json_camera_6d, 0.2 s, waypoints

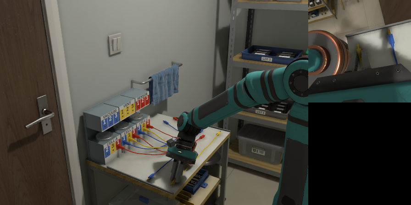R 83 300 1224, -27 96 -7, -83 -19 52, 12. Base. Camera 769, -2 -92 -39
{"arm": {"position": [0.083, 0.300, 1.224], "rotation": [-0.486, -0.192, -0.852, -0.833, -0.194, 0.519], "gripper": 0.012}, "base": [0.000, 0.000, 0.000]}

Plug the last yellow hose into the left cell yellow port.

{"arm": {"position": [0.082, 0.285, 1.219], "rotation": [-0.536, -0.205, -0.819, -0.791, -0.217, 0.572], "gripper": 0.000}, "base": [0.000, 0.000, 0.000]}
